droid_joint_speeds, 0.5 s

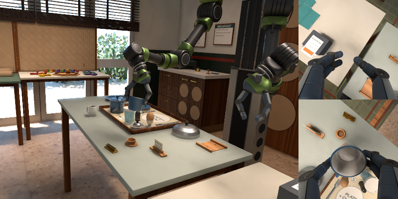R joints -11 36 66 37 -107 64, 670 -38 188, 23 7 -97, 65 -75 10, 66, tips 0 -41 145, 12 42 147, -12 41 147. L joints 41 3 117 45 -100 86, 482 454 230, 37 22 -91, 50 -87 0, 26, tips 0 22 145, 12 -21 146, -12 -21 147. Torso joints 745. Base. Camera 1174 932 448, -50 -84 -23, -87 50 5

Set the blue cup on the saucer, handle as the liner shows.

[0.27, 0.21, -0.34, -0.43, 0.01, -0.94, 0.60, 0.000, 0.000, 0.000, 0.000, 0.000, 0.000, 0.000, 0.000, 0.000, 0.00, 0.00, 0.00, 0.00, 0.00, 0.00, 0.79, 0.000, 0.000, 0.000, 0.000, 0.000, 0.000, 0.000, 0.000, 0.000, 0.000, 0.000, 0.000, 0.000]
